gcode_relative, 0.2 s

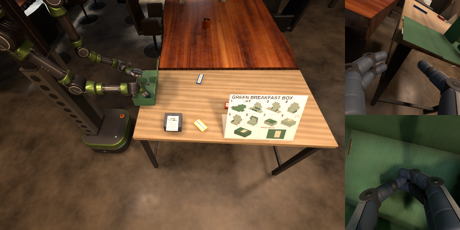R 594 -9 818, 31 27 -91, 39 -91 -14, 0, tips 0 -2 143, 12 2 144, -12 -3 141. L 474 266 773, 95 -7 -29, 3 -95 32, 53, tips 0 35 145, 12 -34 147, -12 -34 146. Base. Camera 938 -889 1817, -11 56 -82, 99 8 -7

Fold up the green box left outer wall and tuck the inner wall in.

T2 G91 G1 X15.5 Y-0.5 Z11.4 A2.5 B0.5 C-1.7 S52.7
